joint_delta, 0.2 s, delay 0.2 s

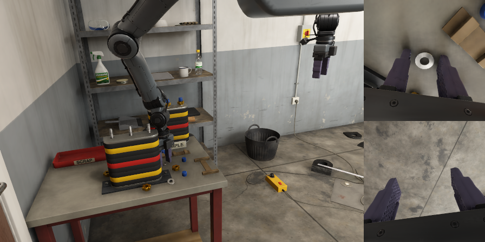R joints 98 60 -122 124 -67 -10 -71, 360 -300 348, 0 0 -100, 65 -76 0, 76. L joints 38 48 -101 69 -31 -14 -33, 316 394 12, 0 0 -100, 65 -76 0, 41. Torso joints 695. Base. Camera -668 359 573, 93 -5 -36, -7 -100 -5

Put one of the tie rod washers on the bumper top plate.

L499499500498501501499460
